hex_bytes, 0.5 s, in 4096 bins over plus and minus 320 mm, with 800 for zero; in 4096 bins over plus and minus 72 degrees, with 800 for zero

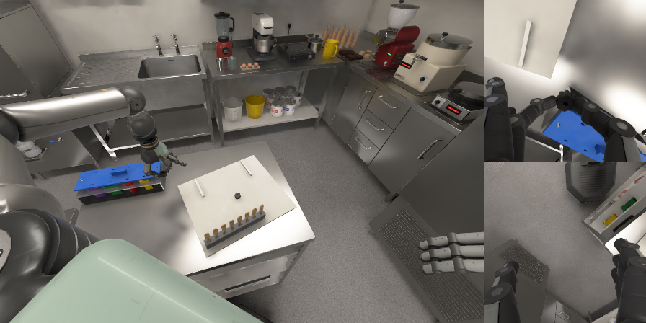R 414 387 82, 0 100 0, -90 0 43, 126, tips 0 -75 145, 23 74 147, 0 74 147, -23 74 147. L -317 592 488, -2 100 0, -71 -2 -71, 21, tips 0 21 144, 23 -87 142, 0 -18 146, -23 -78 145. Base. Head 25 47. Camera 754, 0 74 68, 100 0 0

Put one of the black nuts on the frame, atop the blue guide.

8008038008008008000008008008008008008008008008008008008006107CA80F80C7FE1F1F30800800800800800800800800800800800800800800800800800
